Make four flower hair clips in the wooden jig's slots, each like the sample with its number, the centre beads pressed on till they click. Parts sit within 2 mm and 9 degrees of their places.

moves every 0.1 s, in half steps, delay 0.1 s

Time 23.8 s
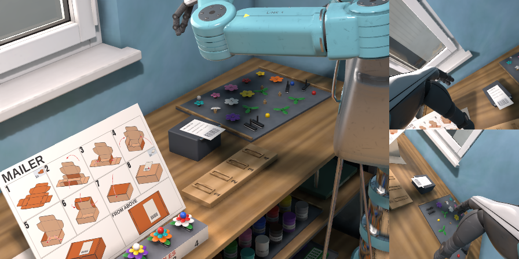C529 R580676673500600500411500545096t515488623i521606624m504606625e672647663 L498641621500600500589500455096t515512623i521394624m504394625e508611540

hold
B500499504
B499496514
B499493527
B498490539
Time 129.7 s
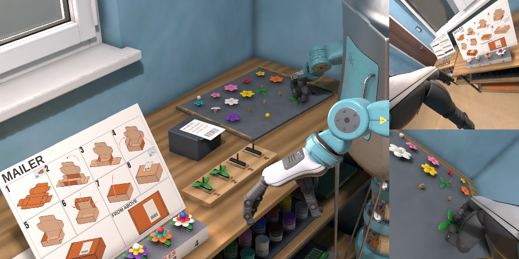C529 R578744723500600500470500595000t518535606i519555608m507544570e647663676 L534672471500600500600500502096t515512623i521394624m504394625e625610444

Ri501496498m500500497
R500498500
R499484497m500500497
R495468489
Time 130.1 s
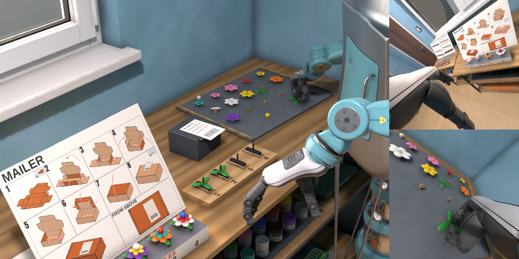C529 R578743723500600500470500595000t518534606i519555608m507544567e647662676 L534672471500600499600500502096t515512623i521394624m504394625e625610444

R482462462500496500500
R469466431500490500500m500501499
R459474410500482500500t500502499i500497498m500501500e505506484
R454480403500476500500m500500501e501508488
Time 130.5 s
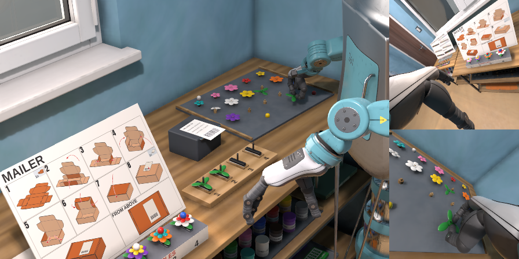C529 R573736711500600500463500593000t518534606i519555608m507545565e649662673 L534672471500600499600500502096t515512623i521394624m504394625e625610444

R453482401500472500500e498510492
R453482401500472500500t500503498e493514493
R453482401500470500500i501496498
R450482402498470499500
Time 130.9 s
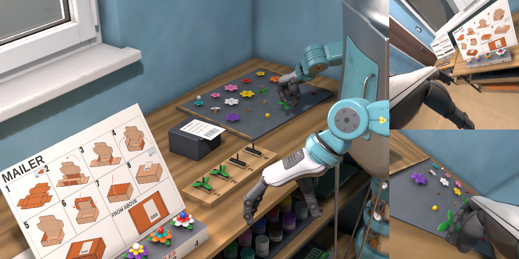C529 R563732690500600501445499583000t518534606i519555608m507544566e648665671 L534672471500600499600500502096t515512623i521394624m504394625e625610444

R449482404498472499500m500500499
R446482404499472502500
R445482406499472502500t500503499e456536502
R445482406498470499500t500502499i500497498
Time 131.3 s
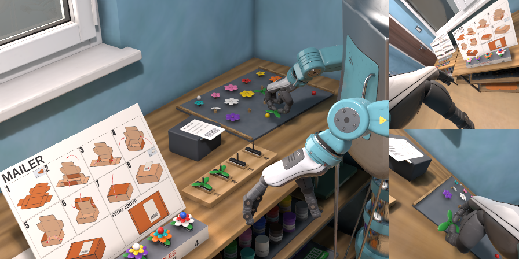C529 R552728670499600501429499570000t518534606i519555608m507544565e641672670 L534672471500600500600500502096t515512623i521394624m504394625e625610444

R444482408498470499500m500500501
R441482408498472499500
R438482409500472500500t500503498
R438482409500472500500i501496498
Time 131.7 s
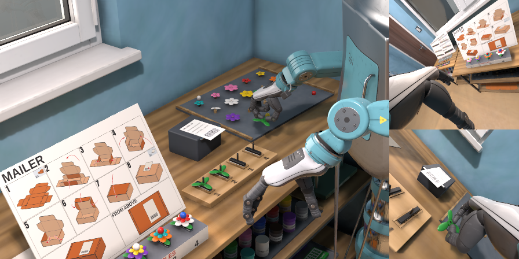C529 R538724648500600501414499552000t518534606i519555608m507544566e627682667 L534672471500600499600500502096t515512623i521394624m504394625e625610444

R438486409498470499500m500500499
R439492411497472501500e421532474
R443510419497478501500
R450526431499484502500
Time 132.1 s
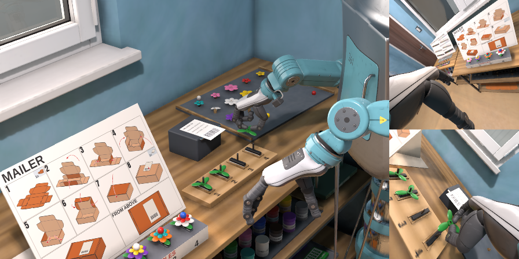C529 R527723632500600500407500537000t518534606i519555608m507544565e611689661 L534672471500600499600500502096t515512623i521394624m504394625e625610444

R469536456
R488536482500496500500
R498522496
R500508500t500502499i500497498
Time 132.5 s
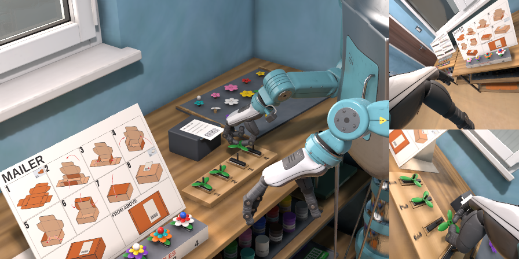C529 R523730626500600501406500533000t518534606i519555608m507544565e607691657 L534672471500600499600500502096t515512623i521394624m504394625e625610444

Rm500500501
Rm500500502
hold
R498500499m500500502
R497500493498500499500
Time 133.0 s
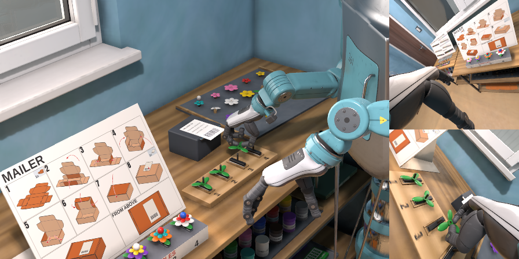C529 R523730626500600500406500533000t518534606i519555608m507544567e607691657 L534672471500600499600500502096t515512623i521394624m504394625e625610444

R495500489
R495502489
R495502489501502498500
R497502491
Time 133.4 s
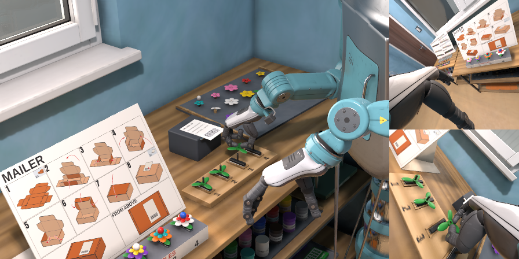C529 R522730624501600500406501533000t518534606i519555608m507544568e606692655 L534672471500600499600500502096t515512623i521394624m504394625e625610444

R497502491
R497504493
R498506496
R498510499499500497500
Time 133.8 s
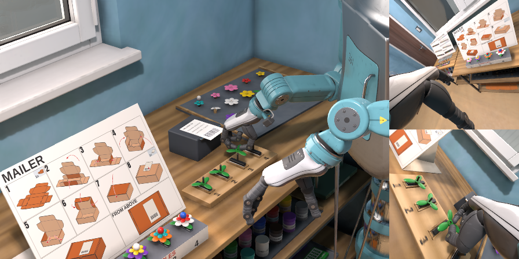C529 R521731622501600500406501534000t518534606i519555608m507544568e605692654 L534672471500600499600500502096t515512623i521394624m504394625e625610444

R500510500
R500510500500500500500
R500512500
R500512500m500500499
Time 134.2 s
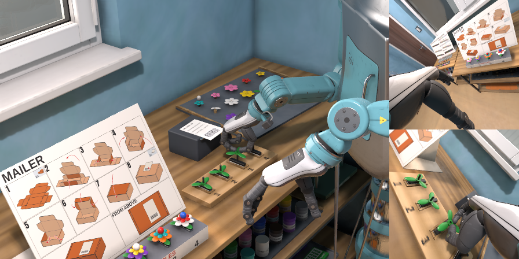C529 R521733622502600500406502534000t518534606i519555608m507544568e605692653 L534672471500600499600500502096t515512623i521394624m504394625e625610444

R500512500
R500510500
R500510500i501496498
R500510500
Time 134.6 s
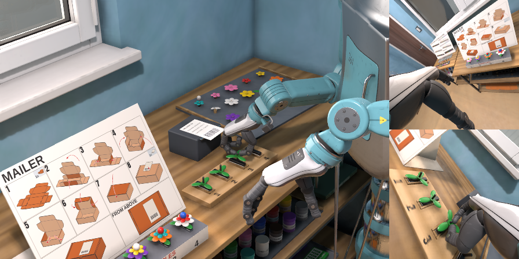C529 R521736622502600500406502534000t518534606i519555608m507544567e605692653 L534672471500600499600500502096t515512623i521394624m504394625e625610444

R500512500t500503499
R500512500
R500508500t500502499i500497498
hold
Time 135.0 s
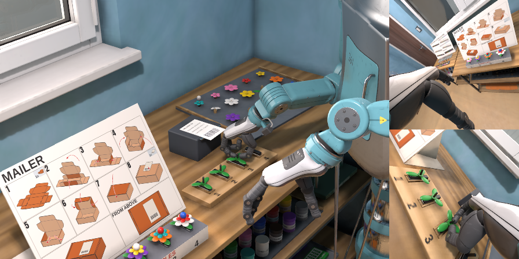C529 R521738622502600500406502534000t518534607i519554608m507544567e606692653 L534672471500600499600500502096t515512623i521394624m504394625e625610444

Rm499500501
hold
hold
Rt500501499i500499499
Rt500499500i500499500m501500499
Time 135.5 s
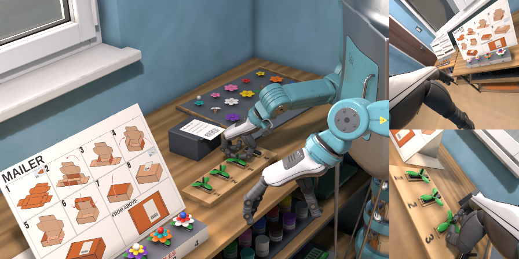C529 R521738622502600500406502534000t518534606i519555608m506544567e606692653 L534672471500600499600500502096t515512623i521394624m504394625e625610444

Ri500501500
Rt500498500i500502500
Rt500497500i500503500
Rt500495500i499507500m500500502
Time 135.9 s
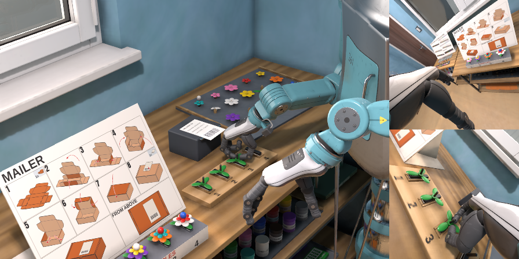C529 R521738622502600500406502534004t518531606i519557608m507544567e606692653 L534672471500600499600500502096t515512623i521394624m504394625e625610444

Rt499491500i498511500m499500505
Rt499492501i498511500m499500506
Rt500497500
Rm500500503
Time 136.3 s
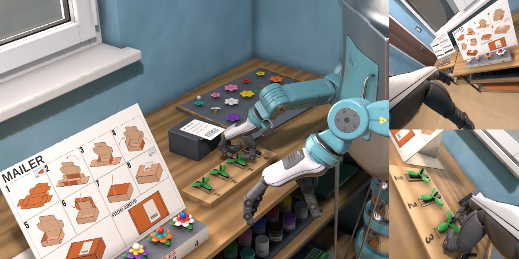C529 R521738622502600500406502534018t517524607i517569608m506544573e606692653 L534672471500600499600500502096t515512623i521394624m504394625e625610444

R500490500
R500472500
R504450512e496496517
R508430532
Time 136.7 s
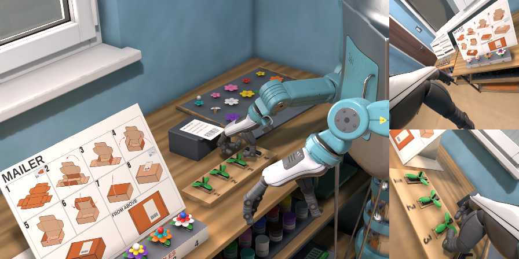C529 R521732623502600500406502534017t517524606i517569608m506543574e605692654 L534672470500600500600500502096t515512623i521394624m504394625e625610444

R515430558500502500500
R520444583500506500500
R523462599500506500500
R526476606500506500500
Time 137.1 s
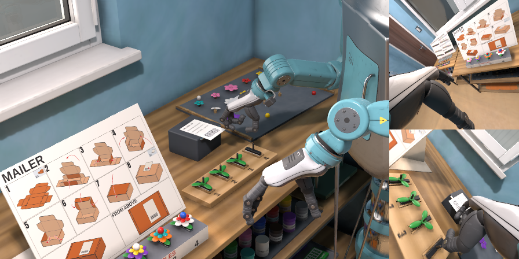C529 R525720639501600500407501536017t517524606i517569608m506543574e610688665 L534672471500600500600500502096t515512623i521394624m504394625e625610444

R526490609500508500500
R526502609502508501500e551452565
R526512609502506501500
R526516609500506500500
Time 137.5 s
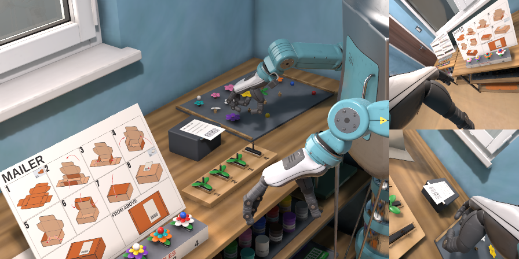C529 R531720661501600500409501541017t517524606i517569608m506543574e621678679 L534672471500600500600500502096t515512623i521394624m504394625e625610444

R528516610500508500500
R528518610502508501500
R526518609502508501500
R526518609
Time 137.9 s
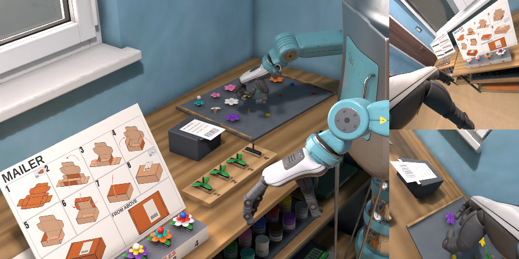C529 R537724687501600499411501546017t517524606i517569608m506543574e630668686 L534672471500600500600500502096t515512623i521394624m504394625e625610444

R526518609500506500500
R526518609502508501500
R526518609502508501500
R526516609502508501500e499460531
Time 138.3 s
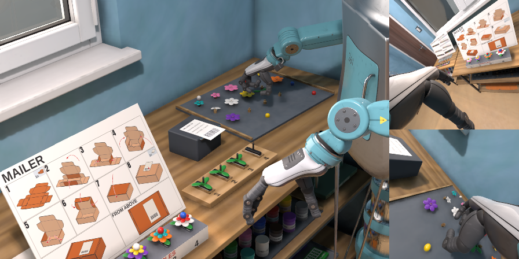C529 R542727707500600500413500550017t517524606i517569608m506543574e633660691 L534672471500600500600500502096t515512623i521394624m504394625e625610444

R526516609500508500500e492460533
R526518609500506500500e485464533
R526520606502506501500e479468532
R525520600
